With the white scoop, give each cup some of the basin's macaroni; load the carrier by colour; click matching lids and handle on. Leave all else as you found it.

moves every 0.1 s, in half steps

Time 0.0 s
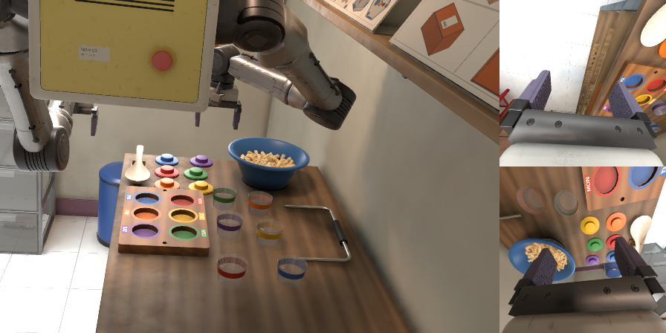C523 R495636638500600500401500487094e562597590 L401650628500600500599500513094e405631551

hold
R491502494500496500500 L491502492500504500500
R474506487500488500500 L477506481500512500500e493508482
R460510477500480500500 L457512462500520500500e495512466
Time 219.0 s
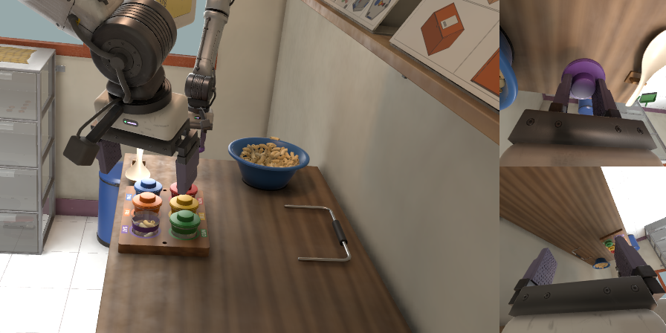C523 R480578419509595530405500531094e403498415 L479667670500600501401500487035e487545700

L481502394e490548488
L481500394
L481500394
L479500396
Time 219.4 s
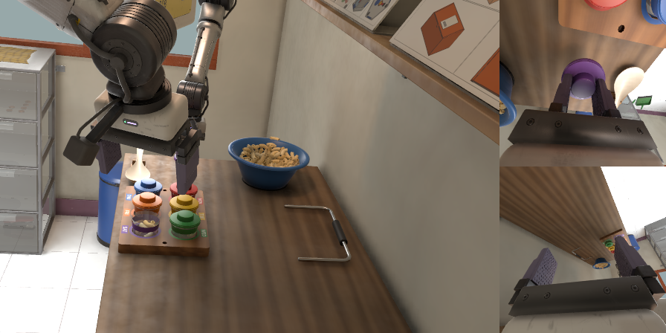C523 R480578419509595530405500531094e403498415 L475667648500600501401500487035e484556697

L479500396498500500500
L481500394
L481500394
L481502394
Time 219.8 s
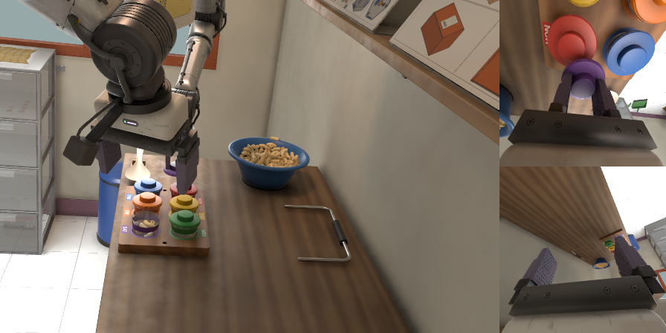C523 R480578419509595530405500531094e403498415 L471667625500600500401500487035e478571690

L481500396
L479500394
L479500394e480576430
L481500396e480572427
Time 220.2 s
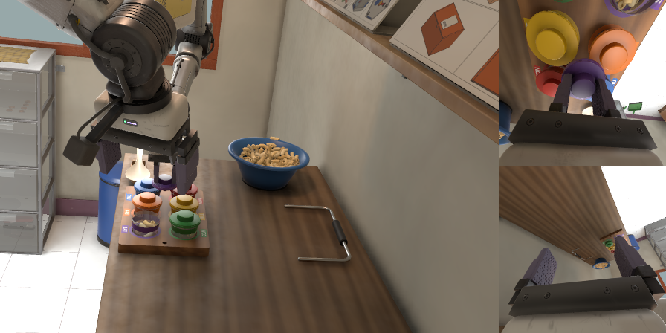C523 R480578419509595530405500531094e403498415 L466667602500600500401500487035e472588676

L483500396
L481500396
L482500400
L484502409
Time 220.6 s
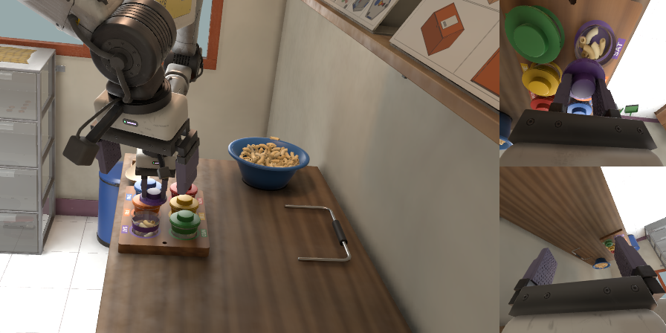C523 R480578419509595530405500531094e403498415 L463667582500600500401500487035e466602659

L488514440
L494522472
L499516494
hold
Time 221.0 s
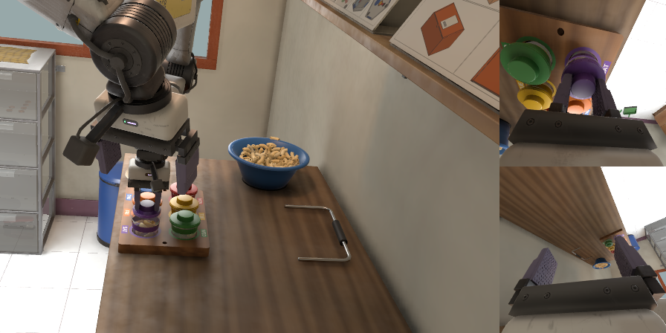C523 R480578419509595530405500531094e403498415 L461670571500600500401500487035e464606651

L500502500
hold
L500502502500502500508
L499512506500502500508
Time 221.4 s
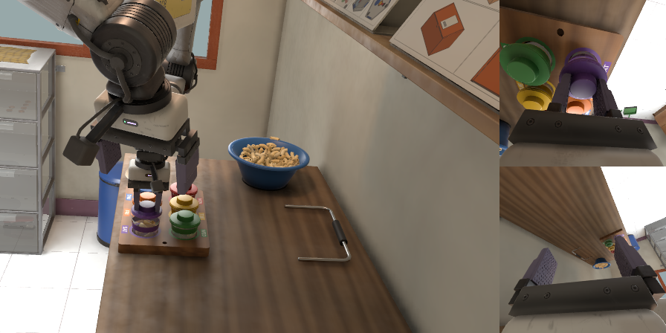C523 R480578419509595530405500531094e403498415 L461670571500600500401500487038e464606651

L498526508
L498532508500498500508
L500532502
L500528500
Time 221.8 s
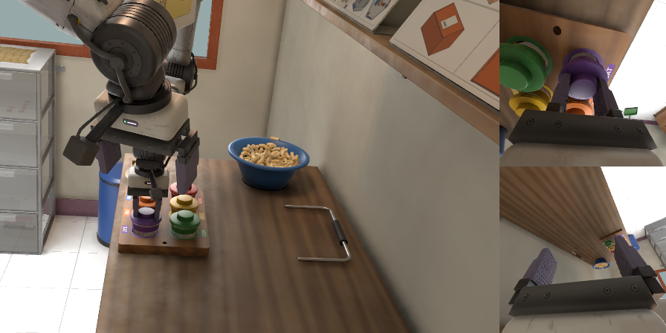C523 R480578419509595530405500531094e403498415 L461676572500600500401500487039e464606650

L500528500500500500508
L500528500
hold
L500520500
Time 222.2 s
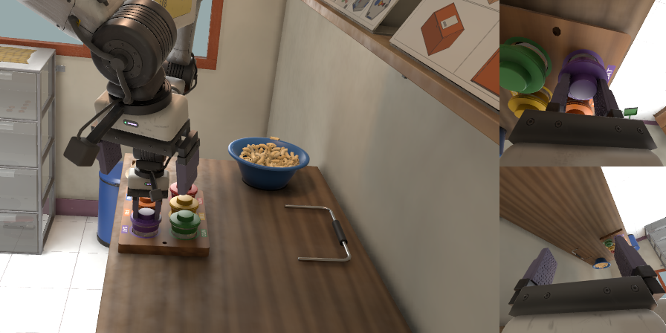C523 R480578419509595530405500531094e403498415 L461676572500600500401500487040e464606650

L500512500
L500504500
L500498500500500500514
hold
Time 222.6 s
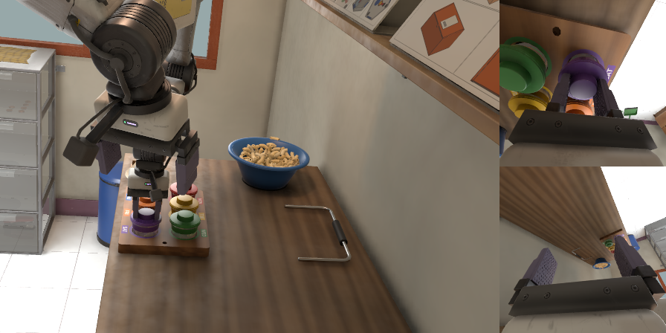C523 R480578419509595530405500531094e403498415 L461676572500600500401500487040e464606650

L500498500
hold
hold
hold
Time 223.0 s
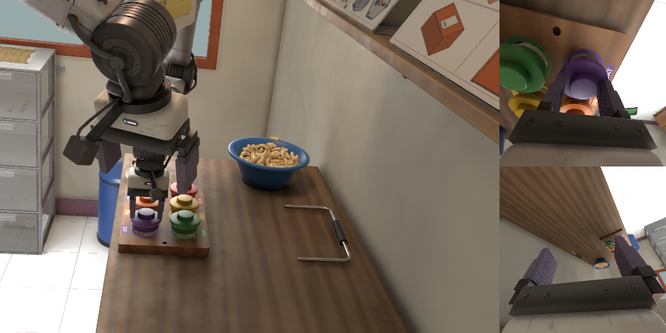C523 R480578419509595530405500531094e403498415 L461676572500600500401500487054e464606650

hold
hold
L500478500e509498504
L508460502500502500486e512494511
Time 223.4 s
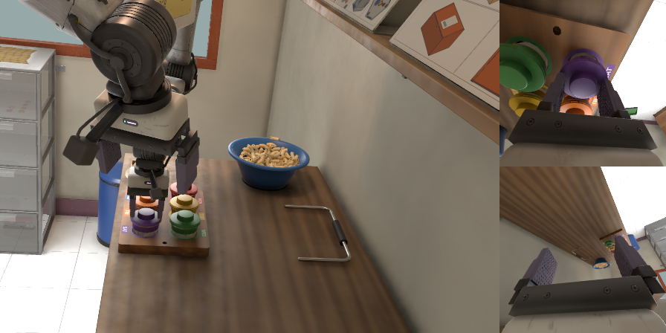C523 R480578419509595530405500531094e403498415 L461676572500600500401500487054e465606651

L539460510e525492517
L571472521500500498500
L597486526501500496500
L605496528501502496500
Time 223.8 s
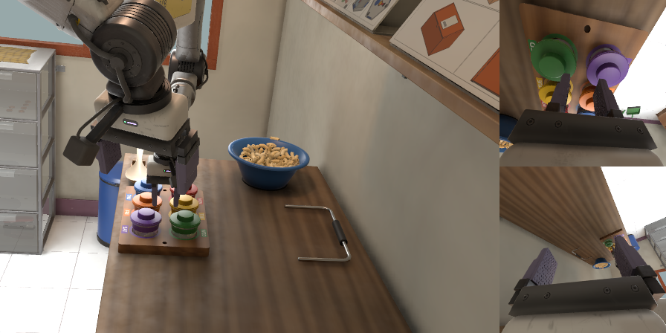C523 R480578419509595530405500531094e403498415 L471668575501600500401501488040e472604656

L607500528501502496500
L608500529501502494500
L608500529
L607500528501500496500
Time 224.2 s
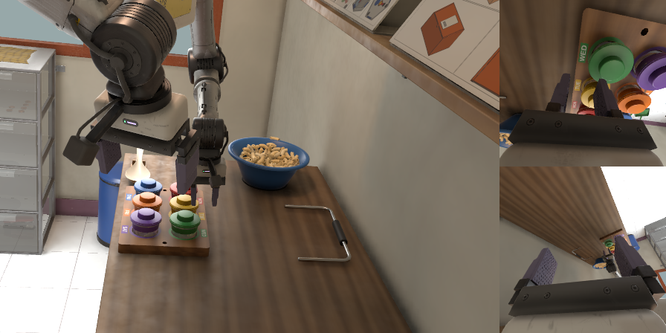C523 R480578419509595530405500531094e403498415 L497668582505600500401505489040e485600660

L606498530501500494500
L607500528499502494500
L607500528
L607498528501502496500
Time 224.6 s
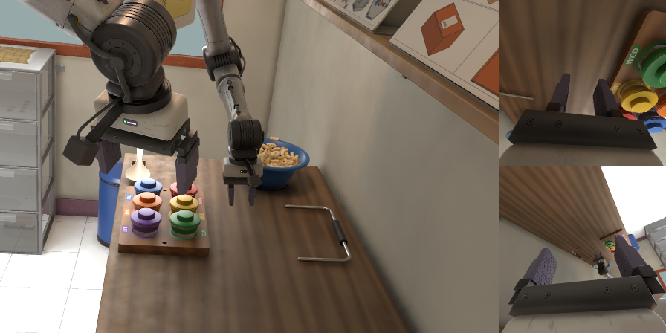C523 R480578419509595530405500531094e403498415 L521668588508600500401508490040e496596663

L607498528501502494500
L607500528
L607500528501502496500
L606498530501502494500
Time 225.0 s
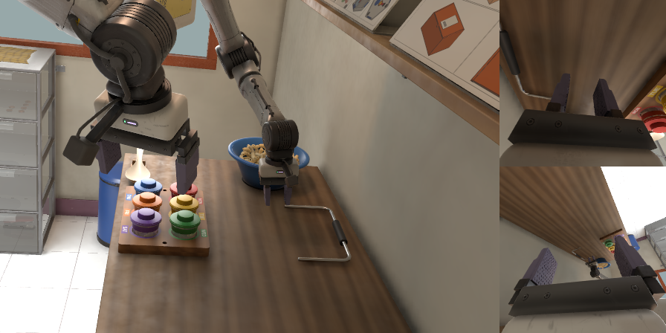C523 R480578419509595530405500531094e403498415 L544667594511599501401511491040e505592662

L606498530
L605498528499500496500
L607498526499500494500
L605502528501502494500
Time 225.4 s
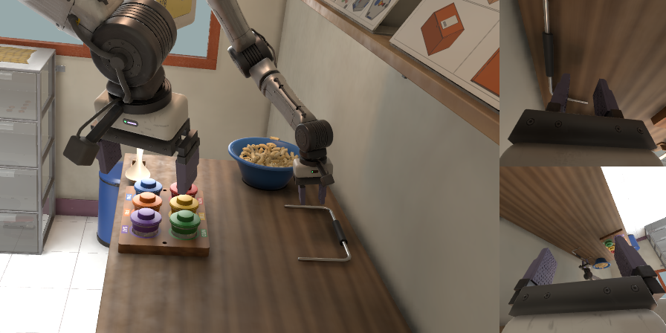C523 R480578419509595530405500531094e403498415 L567667600515599501401515492040e514589660

L597514526501502496500
L583528521501502496500
L556548514
L530560504
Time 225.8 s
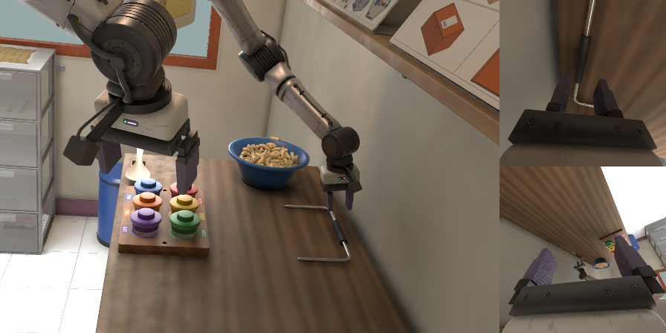C523 R480578419509595530405500531094e403498415 L585673605517599501402517493040e522590651

L512558500
L506546499
L502524500
L500508500
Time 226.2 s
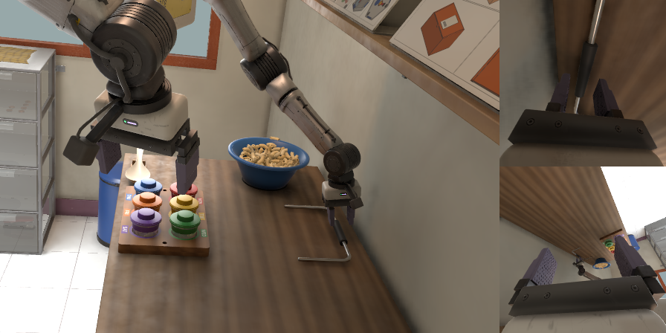C523 R480578419509595530405500531094e403498415 L587683605517599501402517493040e523593644

hold
hold
L500512500
L500524502
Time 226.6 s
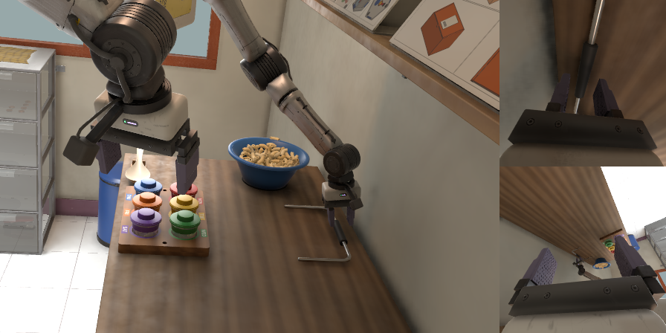C523 R480578419509595530405500531094e403498415 L587683605517598501402517493040e523593643

L500530502
L504530501
L504526501
L504520501
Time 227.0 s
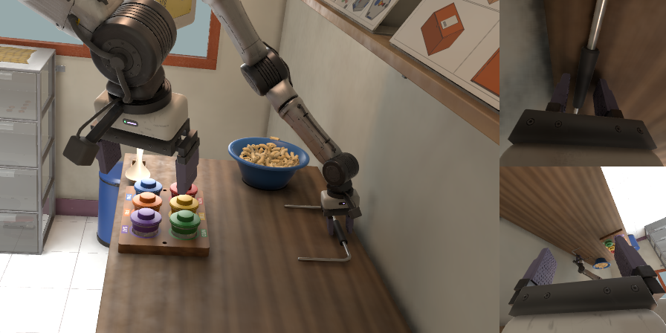C523 R480578419509595530405500531094e403498415 L588689606517599501402517493040e523595638

L502512500
hold
hold
L500500500500500500460
hold
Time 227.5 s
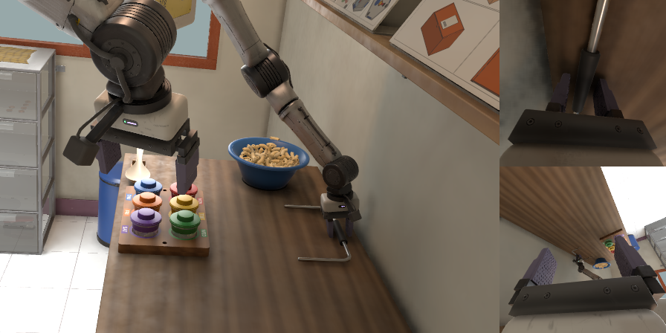C523 R480578419509595530405500531094e403498415 L588692606517599501402517493040e524595636

L500500500
hold
hold
hold
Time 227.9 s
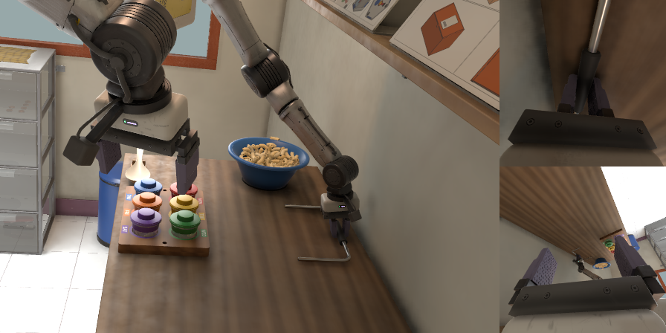C523 R480578419509595530405500531094e403498415 L588692606517599501402517493021e524595636

hold
hold
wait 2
L494482499500500498500
L488460498501500494500
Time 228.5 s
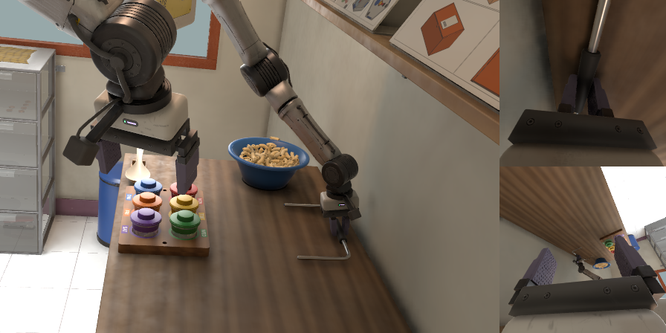C523 R480578418509595530405500531094e403498415 L587690605518598501402518493021e523595638

L476442497500498488500e479484571
L460432494502498482500
L440434494503500474500
L424442492503500466500
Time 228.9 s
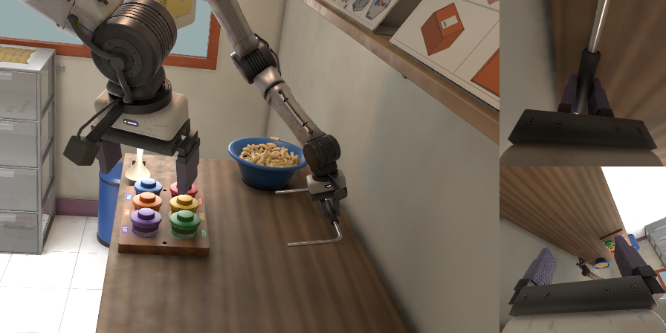C523 R480578419509595530405500531094e403498415 L577675604534594504406534493021e516592654

L416444493502500462500
L416442491502498460500
L418442491504498460500
L418444491504498460500
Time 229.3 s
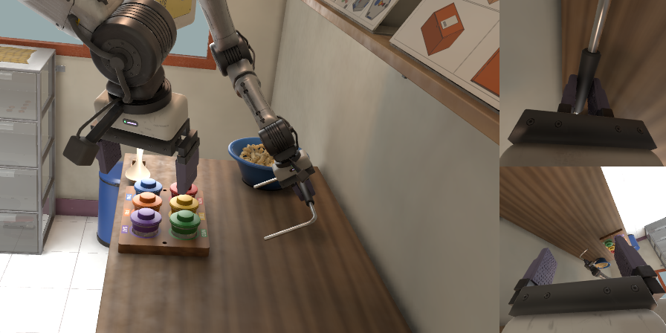C523 R480578419509595530405500531094e403498415 L559662602560580506420560494021e500592666

L416448491504498460500
L412452492504500460500
L410460492504500462500
L410466492504498462500
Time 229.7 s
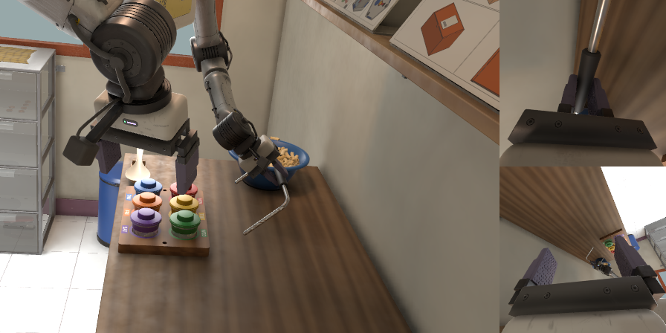C523 R480578419509595530405500531094e403498415 L540652601580560508440580495021e484593670

L406472491505498464500
L404476490505498466500e438510491
L406482491505498466500
L408486491503500468500
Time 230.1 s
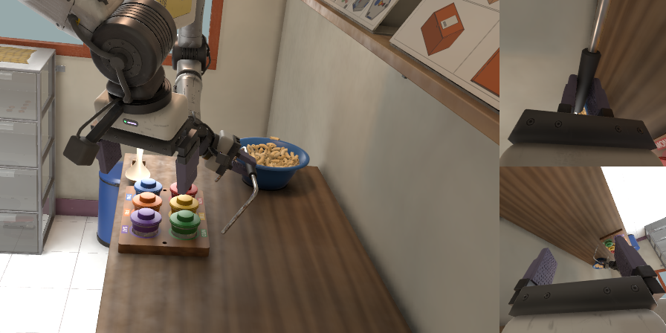C523 R480578419509595530405500531094e403498415 L519647599592537511463593497021e470595668

L406488491502500470500
L406488491504500470500
L406488491505498468500e450512473
L406488491505498468500e455512472
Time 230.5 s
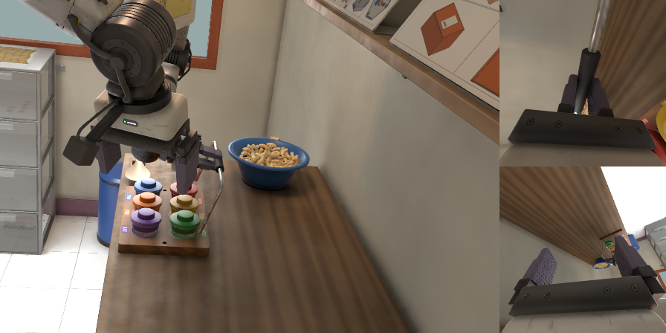C523 R480578419509595530405500531094e403498415 L499645597598515512485599499021e458597663

L408488491502500470500e449510469
L408488491502500470500e427502467
L408492491502498472500e412496459
L414498490503498474500e413492456
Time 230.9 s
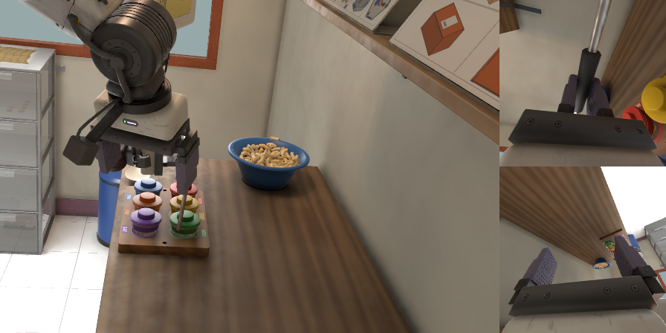C523 R480578419509595530405500531094e403498415 L479643595599493513507600500021e443598656

L442512494504500482500e435496460
L468528497502500492500e456500464
L486534499e470502467
L490530500e483502474
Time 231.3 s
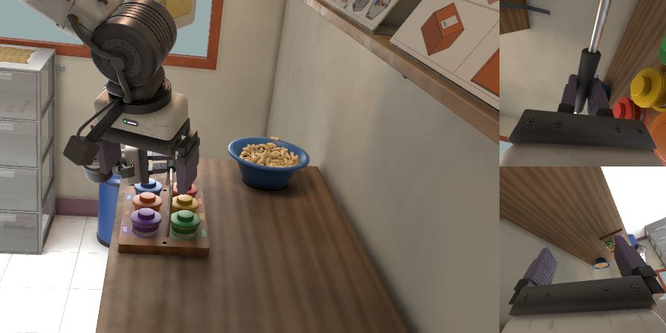C523 R480578419509595530405500531094e403498415 L472648594598487513513599502021e432598648

L494516501
hold
L502500500
hold
hold
